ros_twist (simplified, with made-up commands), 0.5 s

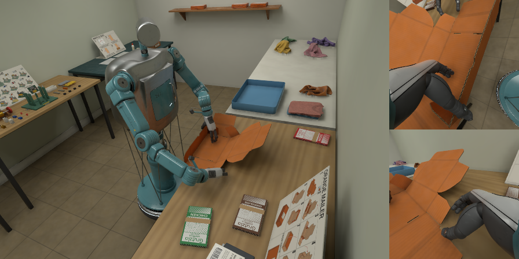R 542 -195 781, -32 64 -70, 90 45 0, 53, tips 15 12 124, 21 80 125, 4 80 125. L 368 78 799, -33 17 -93, -83 42 37, 96, tips 15 12 123, 21 -106 124, 4 -107 125. Base. Camera 978 -1041 1686, -44 71 -55, 87 48 -9

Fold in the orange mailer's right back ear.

right_twist: {linear: {x: -0.101, y: 0.078, z: 0.055}, angular: {x: -0.14, y: -0.06, z: -0.31}}
right_gripper: {position: 0.021}
right_thumb: {thumb_x: 0.000, thumb_y: 0.019, thumb_z: 0.000}
right_index: {index_x: 0.002, index_y: -0.016, index_z: 0.000}
right_middle: {middle_x: 0.000, middle_y: -0.013, middle_z: 0.000}
left_twist: {linear: {x: 0.000, y: 0.000, z: 0.000}, angular: {x: 0.00, y: 0.00, z: 0.00}}
left_gripper: {position: 0.096}
left_thumb: {thumb_x: 0.002, thumb_y: -0.003, thumb_z: 0.001}
left_index: {index_x: 0.000, index_y: 0.000, index_z: 0.000}
left_middle: {middle_x: 0.000, middle_y: 0.000, middle_z: 0.000}
cmd_vel: {linear: {x: 0.000, y: 0.000}, angular: {z: 0.000}}
